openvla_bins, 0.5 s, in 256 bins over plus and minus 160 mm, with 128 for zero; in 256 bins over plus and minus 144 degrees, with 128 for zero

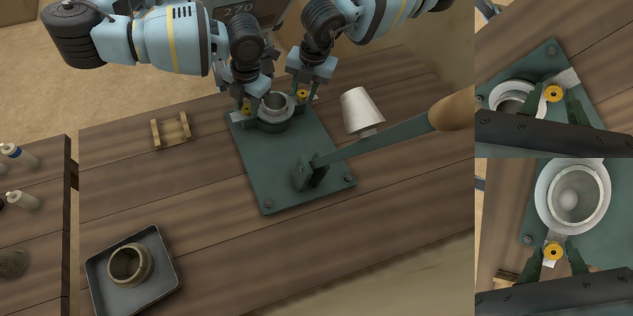R 26 -133 669, 5 49 87, 78 52 -34, 39. L 182 -180 687, 4 47 88, 89 38 -25, 39. Base. Camera 602, -4 -48 -88

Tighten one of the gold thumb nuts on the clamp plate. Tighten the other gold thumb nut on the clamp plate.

129 128 128 126 102 82 90 128 128 128 126 103 81 90 128 128 128
